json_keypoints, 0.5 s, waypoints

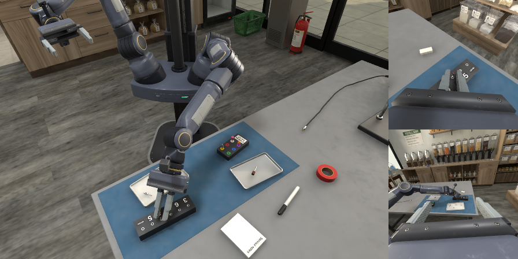R 443 -246 378, 64 74 -22, 75 -66 -3, 110. L 826 92 49, 77 -14 -62, -18 -98 0, 15. Camera 1159 259 701, -73 -12 -68, -12 99 -4
{"right": {"points": [366.9, -334.3, 404.2, 394.1, -202.9, 379.5, 492.2, -288.1, 376.2]}, "left": {"points": [732.9, 108.7, 122.9, 822.7, 74.8, 48.8, 829.0, 109.5, 48.9]}}

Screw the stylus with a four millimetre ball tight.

{"right": {"points": [366.9, -334.5, 404.1, 394.3, -203.1, 379.4, 492.3, -288.5, 376.1]}, "left": {"points": [742.2, 51.0, 124.8, 835.4, 74.5, 50.8, 820.7, 106.6, 50.9]}}
